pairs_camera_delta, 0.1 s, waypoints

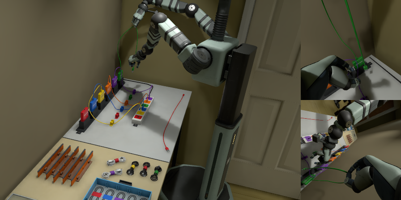R -99 -467 1990, -42 76 50, -25 43 -87, 0, tips 15 33 91, 16 44 92, 6 38 53, -9 36 47. L -104 -225 2051, 2 64 77, 97 19 -18, 14, tips 12 -20 105, 12 -58 106, 5 -36 62, -8 -34 55. Base. Camera 945, 10 -88 -46

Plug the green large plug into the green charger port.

R: position x=+0 y=+0 z=+0 rotation rx=+0.1 ry=+0.0 rz=+0.0 grip=+1 thumb thumb_x=+1 thumb_y=+8 thumb_z=-4 index index_x=+1 index_y=-7 index_z=-4 middle middle_x=+0 middle_y=+0 middle_z=+0 ring ring_x=+0 ring_y=+0 ring_z=+0 | L: position x=+3 y=+2 z=-1 rotation rx=-0.1 ry=+0.0 rz=-0.1 grip=+1 thumb thumb_x=+0 thumb_y=+0 thumb_z=+0 index index_x=+0 index_y=+0 index_z=+0 middle middle_x=+0 middle_y=+0 middle_z=+0 ring ring_x=+0 ring_y=+0 ring_z=+0 | base forward=+0 left=+0 turn_left=+0.0
